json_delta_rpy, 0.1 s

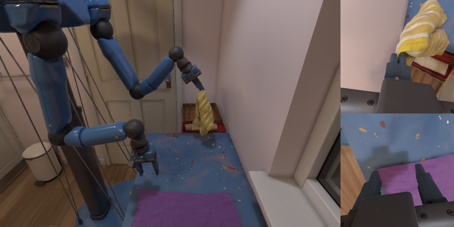R 346 -236 916, 14 0 -99, 99 -1 14, 60. L 594 126 1152, 58 0 -81, -81 0 -58, 2. Base. Camera 497 -779 1504, -7 87 -48, 100 6 -5

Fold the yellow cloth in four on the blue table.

{"left": {"position": {"x": -0.5, "y": -11.9, "z": -1.4}, "grip": 0.03}}
